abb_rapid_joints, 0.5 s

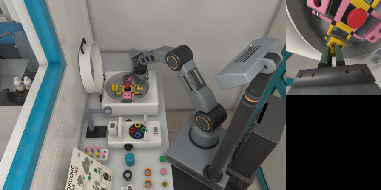R joints 16 41 89 0 49 -89, 556 -140 154, 1 0 -100, 96 -28 1, 14. Torso joints 557. Base. Camera -54 728 1228, 38 -55 -75, -83 -56 0
MoveAbsJ [15.7,41.4,88.8,0.0,49.4,-89.3], vmax, fine, tool0;
g_MoveTo 13.9;
Set_torso [556.8];
Set_base [0.0,0.0,0.0];

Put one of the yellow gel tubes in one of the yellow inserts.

MoveAbsJ [15.7,42.7,88.6,0.0,48.6,-89.3], vmax, fine, tool0;
g_MoveTo 10.7;
Set_base [-0.1,0.0,0.0];
